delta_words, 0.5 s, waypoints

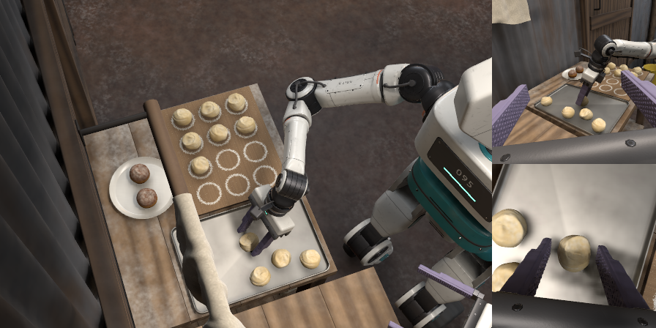R 65 1602 581, -34 92 -20, -50 0 87, 63. L 387 1325 356, -84 13 53, 53 -6 85, 128. Base. Camera 1639, 3 89 45, 100 -3 0

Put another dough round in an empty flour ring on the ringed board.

R down 16 away 1 tipaway 0 close 25 L right 0 B500500500
